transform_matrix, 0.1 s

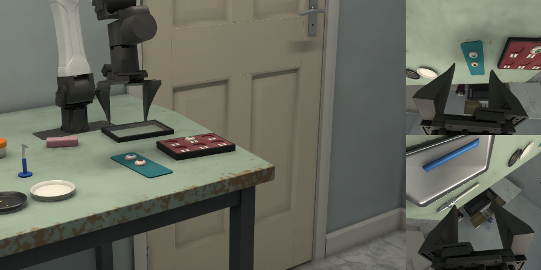R 332 -360 937, 51 52 -69, -15 84 52, 75. L 315 299 907, 30 -10 -95, 35 94 1, 75. Camera 1524 -403 1288, -77 57 -29, 60 80 0
right matrix: -0.846 -0.152 0.511 0.332 0.161 0.841 0.517 -0.360 -0.508 0.520 -0.687 0.937; gripper: 0.075
left matrix: -0.887 0.351 0.301 0.315 0.336 0.936 -0.100 0.299 -0.317 0.012 -0.948 0.907; gripper: 0.075

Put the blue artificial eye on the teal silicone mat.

left matrix: -0.888 0.351 0.298 0.307 0.337 0.936 -0.100 0.301 -0.314 0.012 -0.949 0.916; gripper: 0.074
